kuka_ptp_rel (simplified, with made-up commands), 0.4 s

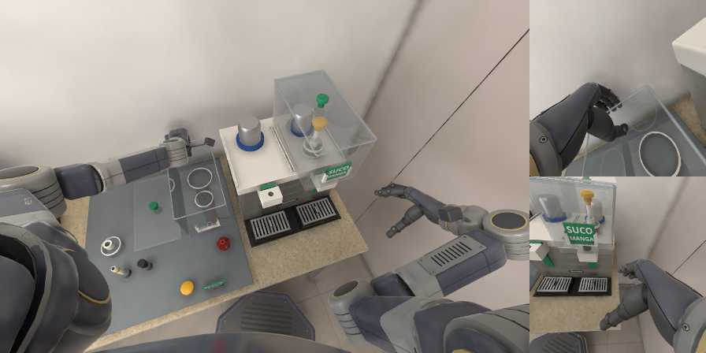R joints -15 14 70 107 35 -109 -35, 383 -289 256, -3 50 -87, 100 6 0, 96, tips 15 -12 123, 21 106 124, 4 106 125, -13 107 122, -28 104 102. L joints 50 65 -114 68 8 -43 96, 625 348 158, 24 11 -97, -88 -39 -26, 35, tips 15 -23 125, 21 -72 126, 4 -72 125, -13 -73 122, -27 -74 109. Torso joints 760. Base. Head 6 57. Camera 104 8 821, 54 5 -84, 10 -100 0

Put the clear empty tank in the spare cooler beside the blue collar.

L: PTP_REL {A1 -3.96, A2 6.84, A3 0.00, A4 -4.58, A5 35.34, A6 0.48, A7 -23.08}
L: GRIP(33.7)
L: SET_ring({ring_x -0.1, ring_y 1.1, ring_z 0.4})
